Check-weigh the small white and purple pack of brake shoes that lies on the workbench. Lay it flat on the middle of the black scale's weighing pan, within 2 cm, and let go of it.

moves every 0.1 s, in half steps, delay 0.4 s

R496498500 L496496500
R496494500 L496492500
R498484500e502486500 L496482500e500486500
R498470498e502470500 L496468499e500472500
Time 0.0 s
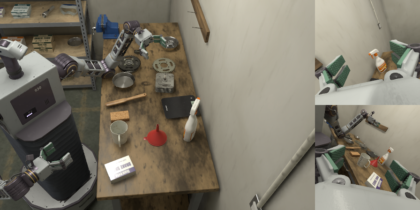C549 R406783422560507580579479443112e305845411 L513739553562507422422519440112e430823607

R496456499e502458500 L496454499e500458500
R496448500e503454496 L496446499e504452501
R496444500e505452493 L496444500e506448503
R498450500e504454498 L496450500e502452502
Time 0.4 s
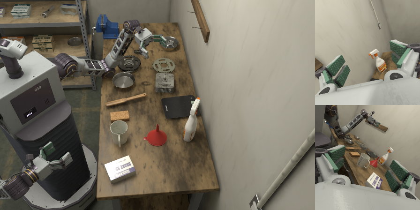C549 R406781422560507580579479443112e305844411 L513737553562507422422519440112e430822607

R498452498e502456500 L496452500e500454502
R496454500e502456500 L496452500e500456500
R496456500e502458500 L496452500e502456500
R496456500e502458500 L496454500e500458500
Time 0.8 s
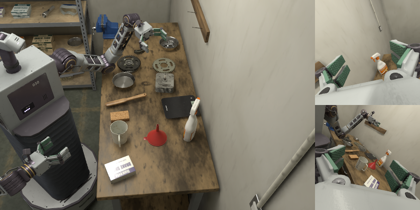C549 R406770422560507580579479443112e306835410 L513726553562507422422519440112e431812607

R496458499e500458500 L496458499e498460500
R496456499e500458500 L496456499e498458500
R498456500e502456500 L496454500e500456500
R498456500e502456502 L496454500e500458498
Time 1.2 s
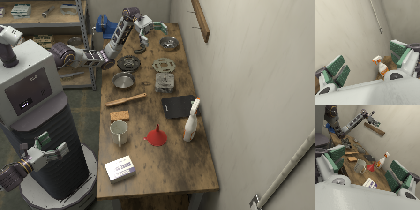C549 R406761422560507580579479443112e306826410 L513717553562507422422519440112e431803608

R496460500e499458504 L496460500e498460496
R496470499e495462507 L496468499e494468497
R496486500
hold
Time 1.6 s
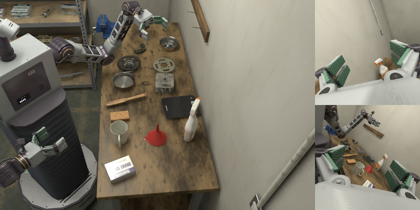C549 R406752422560507580579479443112e306817410 L513708553562507422422519440112e431794608

hold
hold
hold
L497504488498496502500
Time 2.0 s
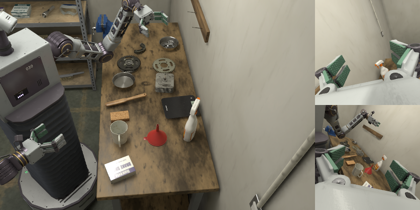C549 R406748422560507580579479443112e305810411 L513704553562507422422519440112e430788607

L497516472499492506500
R496496499 L500534448497488510500
L503550425496484515500
L503560413494482519500
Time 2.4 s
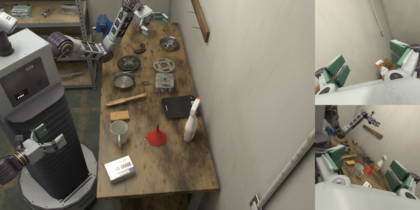C549 R406748422560507580579479443112e305810411 L513704553562507422422518440112e430788607

L501564411496480521500
L501564411496482521500
L499564409496482521500
L497562410499482522500
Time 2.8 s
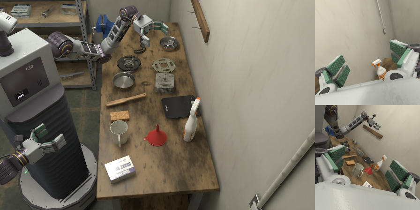C549 R406748422560507580579479443112e305810411 L515713541569511428427510432112e427790607

L493562408499482524500
L487558411501484526500
L480556416501484528500
L475548427501484526500
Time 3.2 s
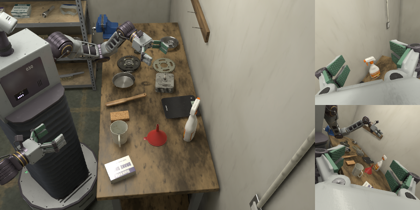C549 R406748422560507580579479443112e305810411 L516727522575520437436498423112e426790608

L472540435503486524500
L469536441503486522500e561436486
L468532452502488520500e553440485
L469528460502490518500e546446482
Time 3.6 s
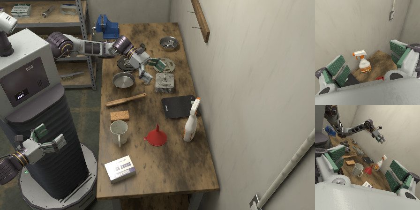C549 R406748422560507580579479443112e305810411 L514740504577535447448487416112e435783607

L471526463502490518500e542468469
L469526462502490518500
L462534452502488518500
L453542443502486520500
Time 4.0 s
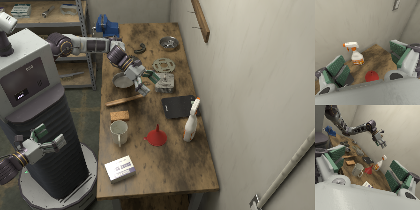C549 R406748422560507580579479443112e305810411 L508748492576547455459481411112e447772604

L446552434503486522500
L441556431503484522500
L439562431502484520500e519520407
L439566431502484518500e525492424
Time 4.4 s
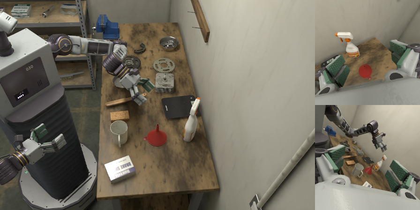C549 R406748422560507580579479443112e305810411 L502755483573557463471477407112e455770594

L446568434502484516500e526478434
L446572434500486516500e520482433
L447574434500486516500e518478431
L447574434502486514500e517476429
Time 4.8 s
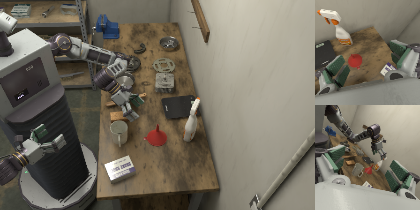C549 R406748422560507580579479443112e305810411 L490768468568568472485476404112e459778573

L450574436502484514500e515474424
L450578436502484514500e508476420
L452578437504484514500e504474417
L452578437506482513500e499472411
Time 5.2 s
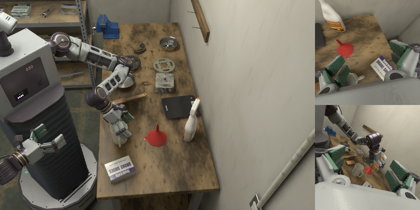C549 R406748422560507580579479443112e305810411 L479784454563575481499476403112e464774559

L454580439508480513500e492470404
L458580441510478515500e484470399
L466572452514476514500e476474402
L476558467518474514500e471482411
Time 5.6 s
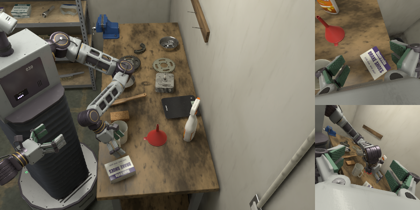C549 R406748422560507580579479443112e305810411 L470801440558581491514479403112e466768543

L486538482518478512500e474486433
L495520495513484508500e483486458
L500506502507492505500e491490479
hold
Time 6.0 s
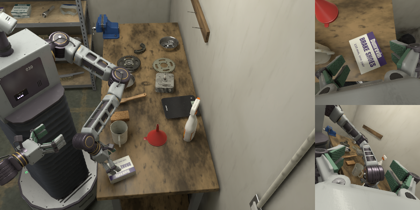C549 R406748422560507580579479443112e305810411 L462818428550586508532490406112e463762522

L499498504
hold
hold
hold
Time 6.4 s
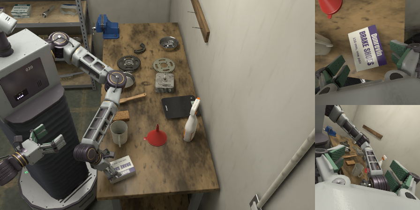C549 R406748422560507580579479443112e305810411 L461822426544587521542500409112e459760512

hold
L501496506
L501494506
hold
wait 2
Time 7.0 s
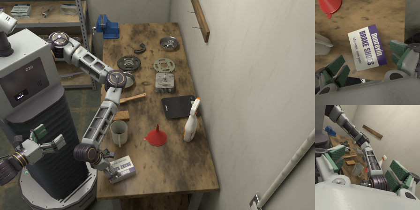C549 R406748422560507580579479443112e305810411 L461822426544588520542500409112e459760512

L505508505
L513520508500498500500
L520530512
L520532512
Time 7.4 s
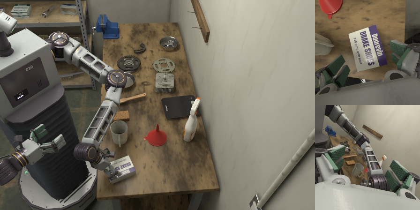C549 R406748422560507580579479443112e305810411 L461822427544588520542500409112e460759512

L518532512
L516530512
L515528510
L515526510
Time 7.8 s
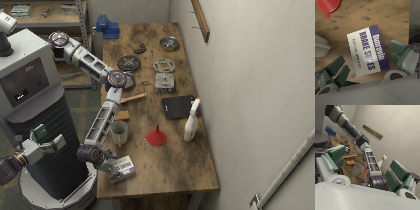C549 R406748422560507580579479443112e305810411 L464827428544587521543500409112e460761513

L513522508
L509516507
hold
hold
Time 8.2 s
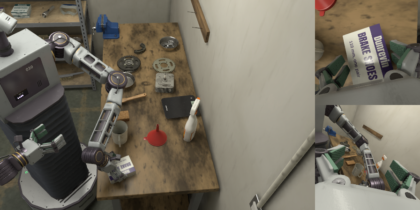C549 R406748422560507580579479443112e305810411 L468834430544587521543500409112e460763515

hold
L500498502500500500466
L500498502
hold
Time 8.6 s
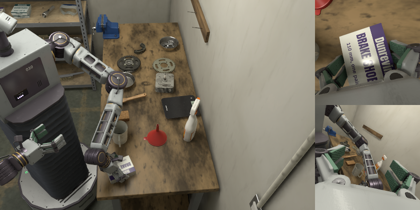C549 R406748422560507580579479443112e305810411 L469837431544587521542500409112e459765516

hold
hold
hold
L499490504
L500480504
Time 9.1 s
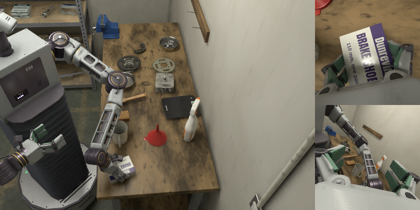C549 R406748422560507580579479443112e305810411 L469837431544587521542500409098e459765516

L507462509
L514444518
L517440522
L515454522
L510474517
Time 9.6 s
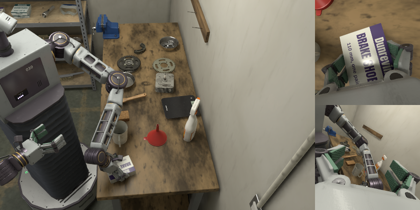C549 R406748422560507580579479443112e305810411 L469836431544587521542500409098e460764516

L505486507
hold
hold
hold
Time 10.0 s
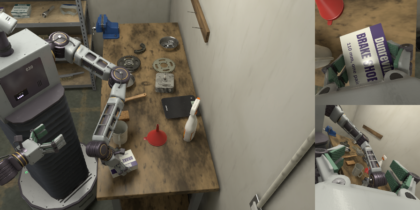C549 R406748422560507580579479443112e305810411 L472826434544588520542500409098e464760521

hold
L505486511
L517474522
L533456540
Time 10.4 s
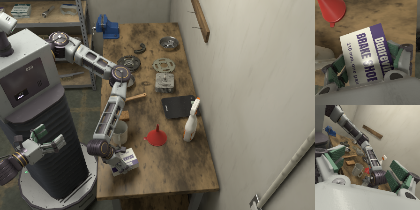C549 R406748422560507580579479443112e305810411 L473825435544587521542500409098e464759522

L545442555500502500500
L553434568500504500500
L553434574500504500500
L552438578502504500500
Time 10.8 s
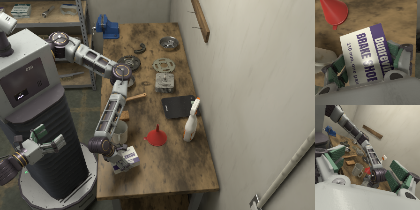C549 R406748422560507580579479443112e305810411 L476822438544587520542500409098e465758524

L552440580502506500500
L551444584502506500500
L549448589500506500500
L549458591500506500500e499470591
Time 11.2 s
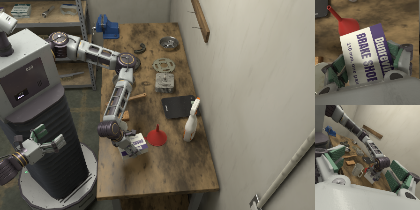C549 R406748422560507580579479443112e305810411 L486809452545587519540499408098e471752539

L550466595500506500500
L552476594502506500500
L552486594502506500500
L556498594500506500500
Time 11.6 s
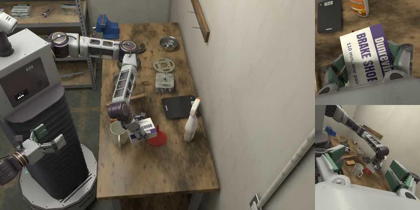C549 R406748422560507580579479443112e305810411 L497799469546587517535500406098e473746558

L560506591500506500500
L559516589500506500500
L559522585500506500500
L561528585500506500500
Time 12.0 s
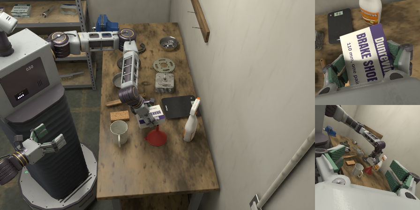C549 R406748422560507580579479443112e305810411 L508795489547587515530500405098e470742578

L560530581500506500500
L560534579500506500500
L560538577500506498500
L558546575500506498500
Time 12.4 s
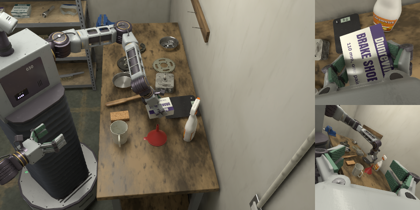C549 R406748422560507580579479443112e305810411 L522800508547588512526500403098e464740594

L557550572500506498500
L554556566500506500500
L548560559
L536558546500502498500e505504493
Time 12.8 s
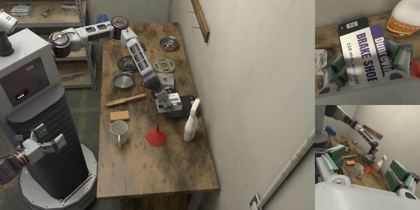C549 R406748422560507580579479443112e305810411 L535809524547587510521500402098e458740603

L524552531
L514540516
L505532507
L500520502
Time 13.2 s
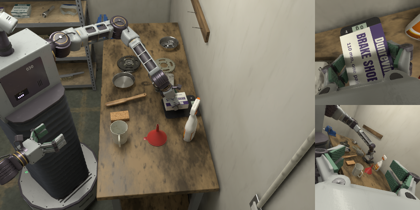C549 R406748422560507580579479443112e305810411 L546822538547588509518501402098e456741606

L498512502
L496504499
hold
hold
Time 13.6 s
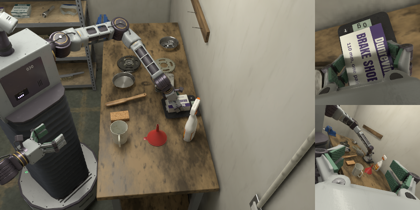C549 R406748422560507580579479443112e305810411 L550831542548587509518500402098e457742604

L496504499498500500513
hold
hold
L496494499500500500500
